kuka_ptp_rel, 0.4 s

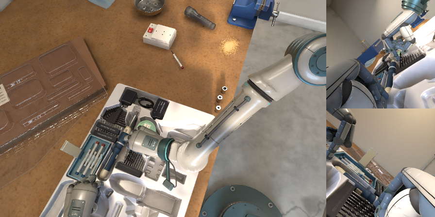R joints 112 6 44 94 9 60 -71, 638 65 76, 47 8 -88, 86 17 48, 0, tips 21 45 80, 18 50 119, 6 37 88, -8 32 78, -20 32 71. L joints 115 31 13 68 69 -64 -106, 648 207 78, 22 -40 -89, -39 80 -45, 0, tips 22 -45 80, 21 -49 119, 6 -36 86, -9 -32 78, -20 -32 71. Torso joints 766. Camera 440 162 738, 25 -36 -90, -84 -54 -2

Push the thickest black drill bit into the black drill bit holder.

R: PTP_REL {A1 1.24, A2 4.25, A3 1.47, A4 1.29, A5 0.08, A6 -7.30, A7 -1.99}
L: PTP_REL {A1 -0.33, A2 -0.11, A3 0.10, A4 -0.46, A5 0.03, A6 -0.20, A7 0.25}
L: SET_index({index_x 0.8, index_y 2.4, index_z -0.8})
